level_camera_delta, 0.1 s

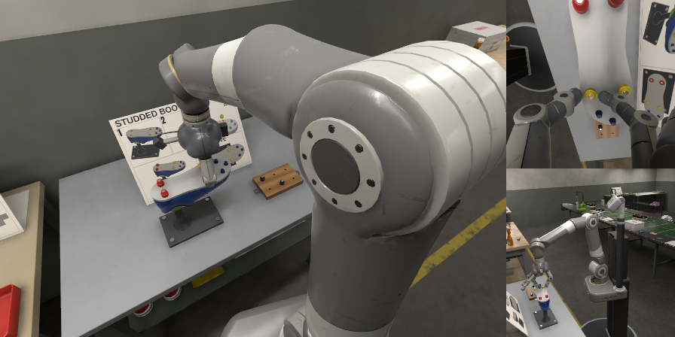R -123 480 445, 0 100 0, -31 0 95, 23, tips 0 -25 176, 30 125 157, 0 22 178, -30 124 157. Base. Head -14 46. Camera 693, 0 72 70, 100 0 0

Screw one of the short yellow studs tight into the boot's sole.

R500500500500500500491t500505500i500500500m500496500r500500500 B500500500
